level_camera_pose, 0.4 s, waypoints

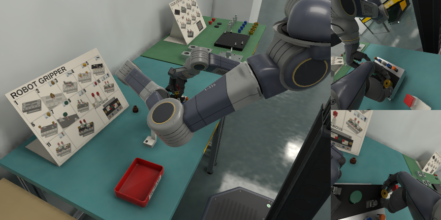R 56 602 897, 1 100 0, -51 0 86, 19, tips 12 29 123, 24 64 125, 5 62 124, -10 42 56, -22 42 51. L -17 602 753, 0 100 0, -82 0 -58, 19, tips 18 -30 124, 24 -63 125, 6 -64 125, -11 -43 56, -22 -42 51. Base. Camera 701, 0 62 79, 100 -1 0
R514651474501600500449500586019t500500500i500500500m500500500r500500500l500500500 L496650438500600500418500442019t500500500i500500500m500500500r500500500l500500500 B500500500

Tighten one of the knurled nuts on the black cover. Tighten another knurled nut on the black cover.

R514650474500600500404500527022t501499500i501502500m500502500r500501500l501500500 L495650438500600499480499402023t499502500i499499500m500498500r501501501l501501500 B501501500
